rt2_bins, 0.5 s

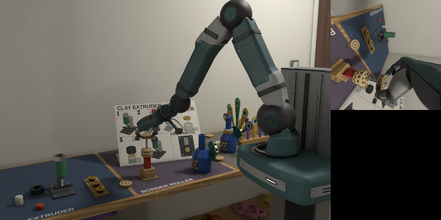R 346 -436 987, -13 -72 -68, 98 -18 0, 28, tips 14 16 124, 15 73 126, 6 45 63. Base. Camera 694 746 1328, -34 -92 -19, -94 35 -2

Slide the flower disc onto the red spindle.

0 128 128 93 128 128 128 222 128 128 128 128 128 128 128 128 128 128 128 128
